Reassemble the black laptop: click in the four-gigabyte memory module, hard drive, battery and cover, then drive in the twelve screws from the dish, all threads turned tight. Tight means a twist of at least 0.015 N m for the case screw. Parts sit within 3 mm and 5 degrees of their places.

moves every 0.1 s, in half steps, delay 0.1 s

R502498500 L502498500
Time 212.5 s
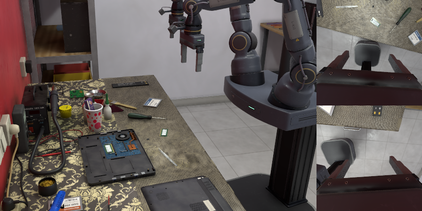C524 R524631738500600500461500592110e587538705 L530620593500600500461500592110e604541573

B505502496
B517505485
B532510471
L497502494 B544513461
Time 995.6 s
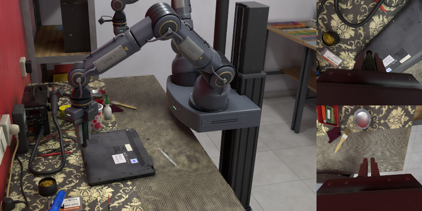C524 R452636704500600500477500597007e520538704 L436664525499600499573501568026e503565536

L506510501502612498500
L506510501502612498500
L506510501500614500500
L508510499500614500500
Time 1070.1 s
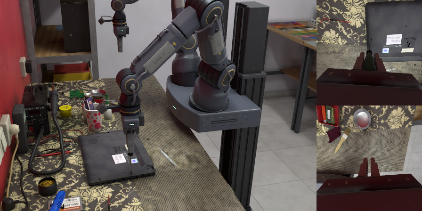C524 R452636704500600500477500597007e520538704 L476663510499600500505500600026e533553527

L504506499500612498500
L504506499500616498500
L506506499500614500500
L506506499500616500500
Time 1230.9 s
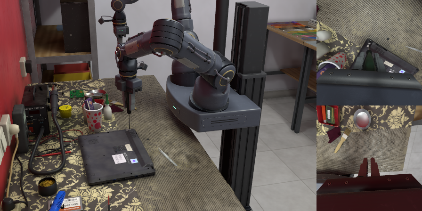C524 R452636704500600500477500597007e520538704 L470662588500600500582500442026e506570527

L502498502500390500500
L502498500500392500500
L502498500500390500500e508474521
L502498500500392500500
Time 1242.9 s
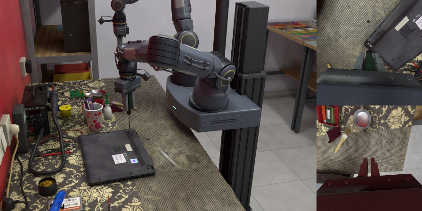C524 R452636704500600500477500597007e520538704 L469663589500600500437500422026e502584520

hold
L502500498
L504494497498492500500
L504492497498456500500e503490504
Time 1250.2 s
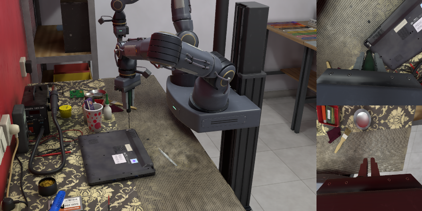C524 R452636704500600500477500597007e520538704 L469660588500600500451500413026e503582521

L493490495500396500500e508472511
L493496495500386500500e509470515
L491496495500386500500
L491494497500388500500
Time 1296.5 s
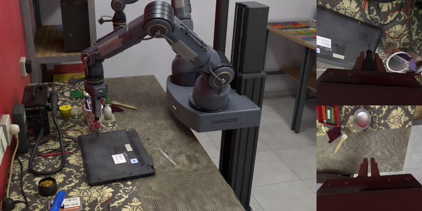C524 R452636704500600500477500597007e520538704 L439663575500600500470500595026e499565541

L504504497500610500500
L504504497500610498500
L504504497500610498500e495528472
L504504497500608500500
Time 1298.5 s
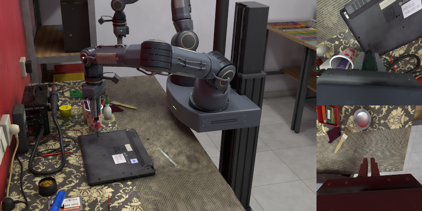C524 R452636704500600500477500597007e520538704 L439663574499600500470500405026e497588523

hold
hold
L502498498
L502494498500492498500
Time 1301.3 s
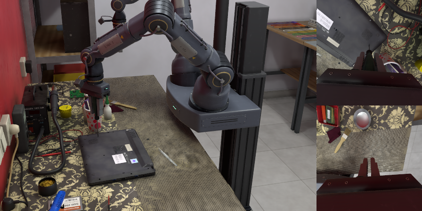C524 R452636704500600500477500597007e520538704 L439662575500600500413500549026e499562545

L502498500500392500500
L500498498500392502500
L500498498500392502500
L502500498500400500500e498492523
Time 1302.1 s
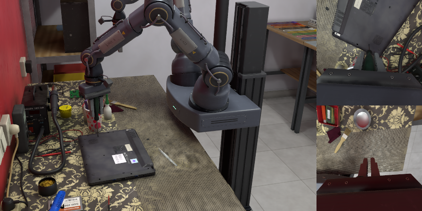C524 R452636704500600500477500597007e520538704 L439663574500600500423500436026e499557555

L502506500500546500500
L504506499500586500500
L504506499500608500500
L504506499500612500500e496522464
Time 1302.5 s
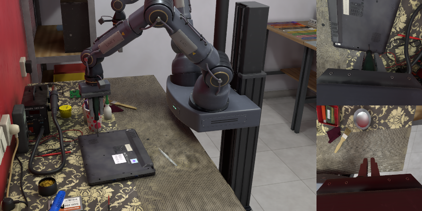C524 R452637704500600500477500597007e520538704 L439663575500600500402500483026e499559551

L504506499500612498500
L504506499500612500500
L504506499502612500500
L504506497500614500500
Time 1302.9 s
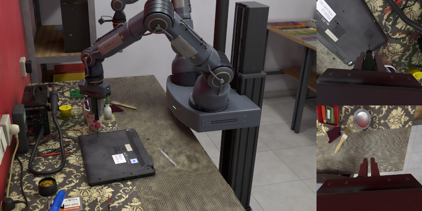C524 R452637704500600500477500597007e520538704 L439663575500600500420500560026e499562545

L504506497500610498500e497526468
L504506497500610500500
L504506497500610500500
L504506497500610500500
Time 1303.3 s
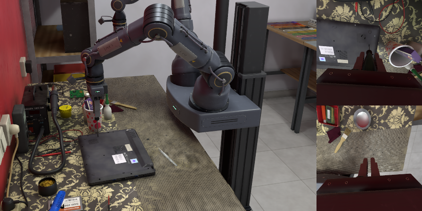C524 R452636704500600500477500597007e520538704 L440663575500600500489500599026e499567539

L504506497500610498500e495528472
L504506497500610500500
L504506497500612500500
L504506497500612500500e496530474
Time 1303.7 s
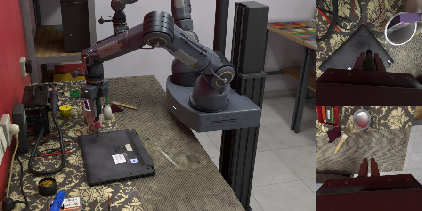C524 R452636704500600500477500597007e520538704 L440663574499600500565500576026e498571534

L502506498500612498500
L501506496500610498500
L501506496500610500500
L502506498500610500500e496530478
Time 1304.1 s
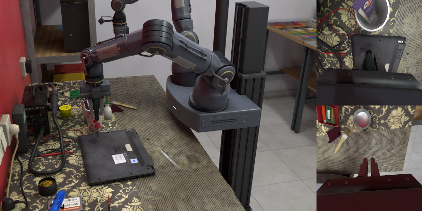C524 R452637704500600500477500597007e520538704 L440663574500600500600500505026e498576530

L502506498500610500500
L502506498500612500500
L502506498500614500500e497530484
L502506498500612500500
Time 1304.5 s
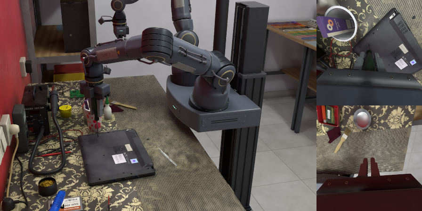C524 R452637704500600500477500597007e520538704 L439663574500600500572500431026e497581527

L502506498500612500500
L502506498500612500500e494530487
L502506500500612500500
L502506500500604500500
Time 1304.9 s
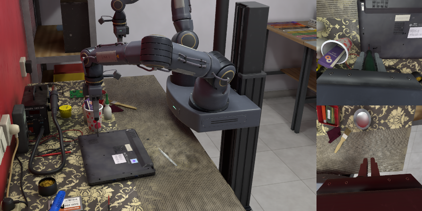C524 R452636704500600500477500597007e520538704 L439663574500600500500500400026e497586524

L502506500500568500500
hold
L502506498500506500500
hold
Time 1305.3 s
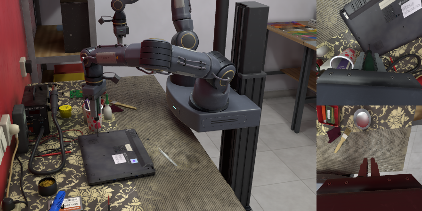C524 R452636704500600500477500597007e520538704 L439663574500600500470500404026e496587524

L502504498
L502498498
L502494498500494500500e500504498
L504492497500456500500e500496502
L504494499500414500500e503486506
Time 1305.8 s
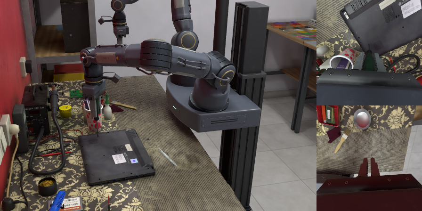C524 R452636704500600500477500597007e520538704 L439662574500600500484500401026e497587524

L502498500500396500500
L502498500500390500500
L502498500500392500500e502478510
L504498499500392500500
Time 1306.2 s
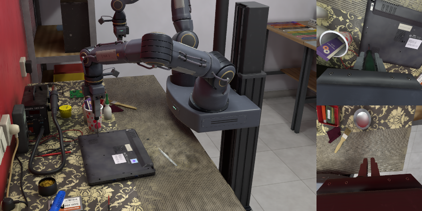C524 R452636704500600500477500597007e520538704 L439662574500600500559500419026e497582526

L504498499500390500500
L504498499498390500500e502478514
L502498502498392500500
L502498500500390500500
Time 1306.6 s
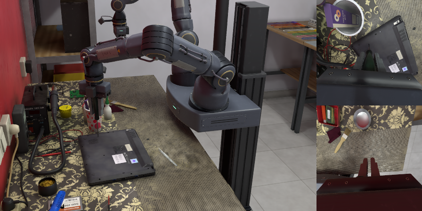C524 R452636704500600500477500597007e520538704 L440662574500600500597500477026e498578528

L502498500500390502500
L504498501500392500500e503482516
L504498501500392500500
L502500500500390500500
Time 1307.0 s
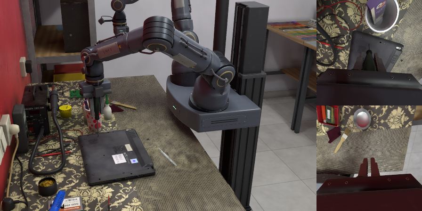C524 R452637704500600500477500597007e520538704 L440662574500600500577500563026e499572533

L502498502500390500500
L500498502500392500500e499482518
L500498500500392500500
L500498500500392502500
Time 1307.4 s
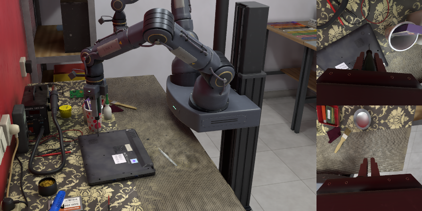C524 R452636704500600500477500597007e520538704 L440662574500600500507500600026e499567538

L502498500500390500500
L502498502500390500500e500484522
L500498500500390500500
L500498500500392500500
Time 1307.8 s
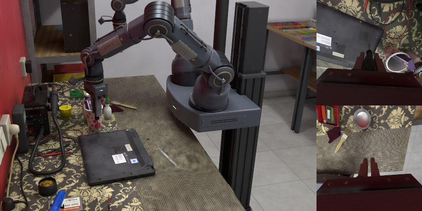C524 R452636704500600500477500597007e520538704 L439662575500600500432500573026e499563543

L502498500500390500500
L502498500498390502500e500486526
L502498498498390500500
L500498498500392500500
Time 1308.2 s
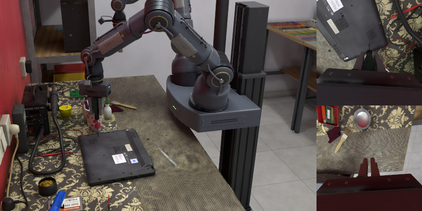C524 R452637704500600500477500597007e520538704 L439662574500600500400500500026e499560549

L500498500500392502500
L502500500500400502500
L502502500500436500500
L502506498
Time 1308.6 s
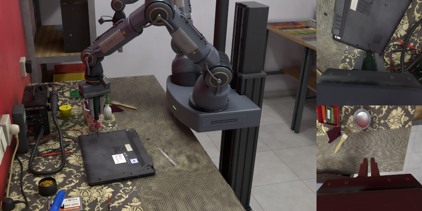C524 R452636704500600500477500597007e520538704 L439662574500600500422500437026e499557555

L502506498
L502504500500508500500
L502506500500544500500e497512480
L504506499500586500500
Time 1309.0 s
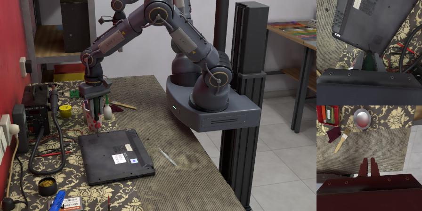C524 R452637704500600500477500597007e520538704 L439663574500600499415500448026e499558554

L504506499500606500500
L504506499500612500500
L504506499502612500500e496522464
L504506499502612500500
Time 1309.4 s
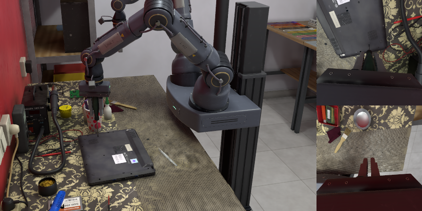C524 R452637704500600500477500597007e520538704 L439663575500600500403500524026e499561548

L504506499500610500500
L504506499500612500500e497524468
L504506499500610500500
L504506497502612500500
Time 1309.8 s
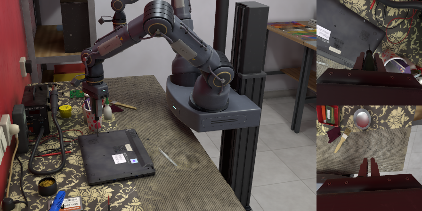C524 R452637704500600500477500597007e520538704 L439663575500600500450500587026e499565542

L504506497500614498500
L504506497500610498500e495528472
L504506497500612500500
L506506497500610500500
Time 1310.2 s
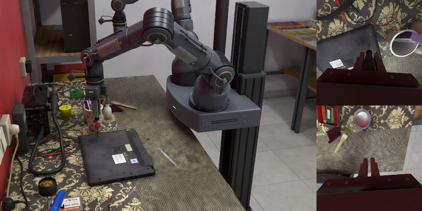C524 R452637704500600500477500597007e520538704 L440663574500600500529500596026e498569536

L504506497500614500500
L504506497500612498500e496532474
L504506497500612498500
L504506497500610500500
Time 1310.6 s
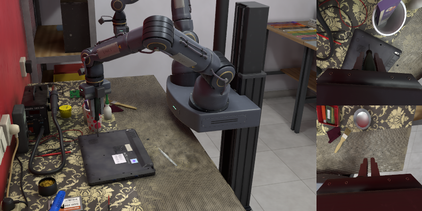C524 R452637704500600500477500597007e520538704 L440663574500600500590500544026e498574532

L502506498500612500500
L502506498500612498500e494532479
L502506498500610498500
L502506498500612500500
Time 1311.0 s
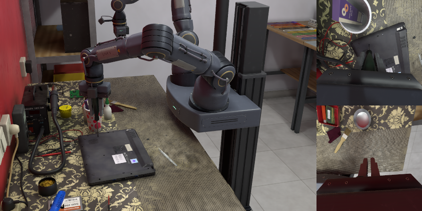C524 R452636704500600500477500597007e520538704 L439663574500600500597500476026e498578529

L502506498500614500500e497530482
L502506498500612500500
L502506498500612500500
L502506498500610500500e496530487
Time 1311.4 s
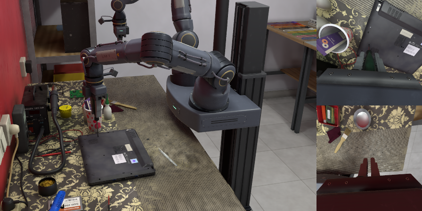C524 R452636704500600500477500597007e520538704 L439663574500600500548500412026e497583526

L502506500500612500500
L502506500500602500500
L502506500500568500500
hold
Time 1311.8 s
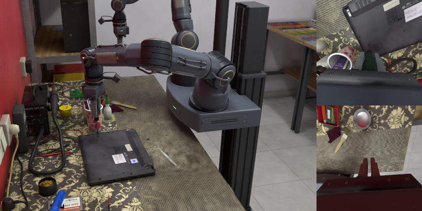C524 R452636704500600500477500597007e520538704 L439663574500600500472500404026e496588524

L502506498500506500500
hold
hold
L504500497
L504494497500494500500
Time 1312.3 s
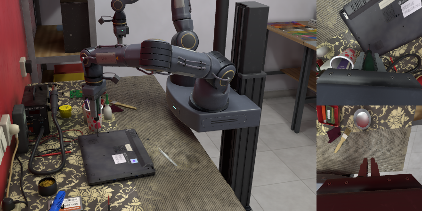C524 R452636704500600500477500597007e520538704 L439663574500600500470500405026e496588524

L502492498500456500500e500496502
L502494500500414500500e501488506
L502498500500396500500
L504498499500392500500
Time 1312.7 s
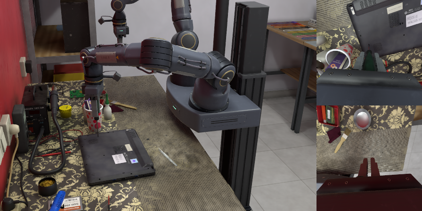C524 R452636704500600500477500597007e520538704 L439662574500600500512500401026e497585525

L504498499500390500500e502480510
L504498499500392500500
L502498500500390500500
L502498500498390500500e502478514
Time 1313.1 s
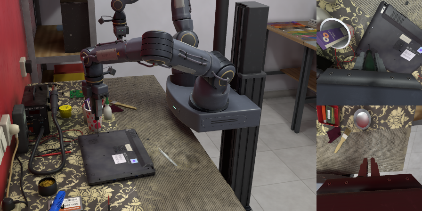C524 R452636704500600500477500597007e520538704 L440662574500600500581500441026e498579527

L502498500500392500500
L504498501500390500500
L504498501500392500500e503478516
L504498501500390500500
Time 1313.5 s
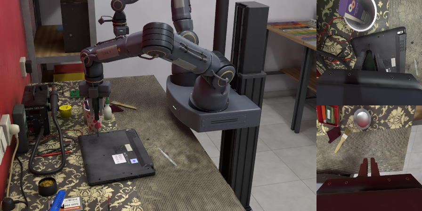C524 R452636704500600500477500597007e520538704 L440662574500600500598500518026e498575531

L502498500500390500500
L500498502500390500500e499480520
L500498502500390500500
L502498500500392500500
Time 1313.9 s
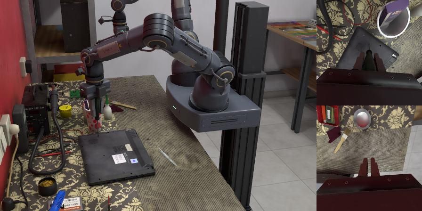C524 R452636704500600500477500597007e520538704 L440662574500600500555500584026e499570535

L502498500500390500500e502480522
L502498502500390500500
L502498502500392500500
L500498500498392500500e500484522
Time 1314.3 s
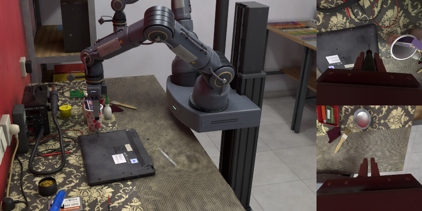C524 R452636704500600500477500597007e520538704 L440662575500600500475500597026e499565541

L500498500498392500500
L500498500500392502500
L500498500500392502500
L502500500500390500500e498486525
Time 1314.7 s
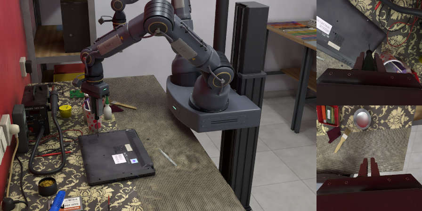C524 R452636704500600500477500597007e520538704 L439662575500600500413500549026e499561546

L502498498500390500500
L502498498500390500500
L500498500500392502500
L500498500500398502500e498490525
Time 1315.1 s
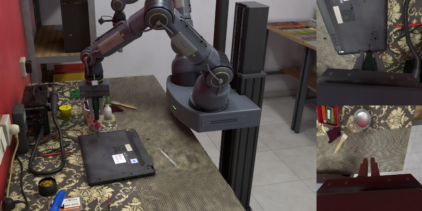C524 R452636704500600500477500597007e520538704 L439662574500600500402500480026e499559551

L502502500500436500500
L504506497500478500500
L502508498
L502504500500508500500
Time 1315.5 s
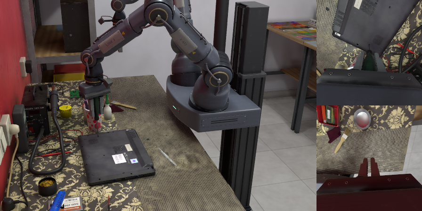C524 R452637704500600500477500597007e520538704 L439663574500600500423500436026e499557554

L502506500500546500500
L502506500500586500500
L504506499500606500500
L504506499500610500500e498520466
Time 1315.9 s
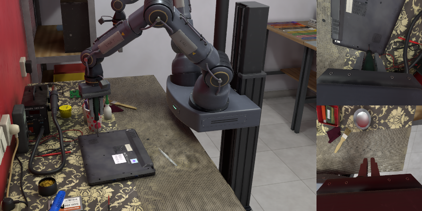C524 R452637704500600500477500597007e520538704 L439663575500600500404500473026e499559551

L504506499500614500500
L504506499502612500500
L504506499500612500500
L504506499500612500500e495524468
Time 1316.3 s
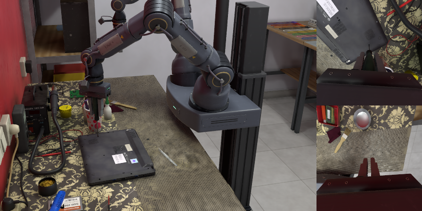C524 R452637704500600500477500597007e520538704 L439663575500600500415500552026e499563545

L504506499500610498500
L504506497500610498500
L506506497500612500500
L506506497500610500500e499528470
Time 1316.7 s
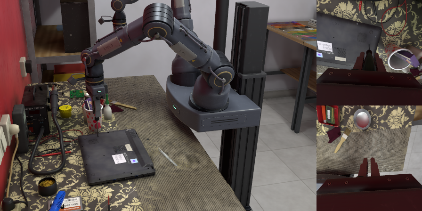C524 R452637704500600500477500597007e520538704 L439663575500600500479500598026e499566539

L504506497500612498500
L504506497500612498500
L504506497500612498500
L504506497500612500500e496530474
